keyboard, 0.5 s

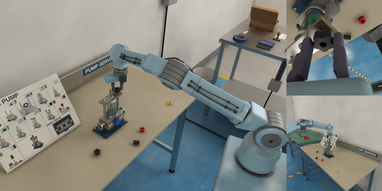R -78 741 1065, -2 100 2, 91 1 41, 32. Base. Camera 1752, 3 59 80, 100 -5 0

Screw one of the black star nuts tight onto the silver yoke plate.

> d1 s5 e24 x6
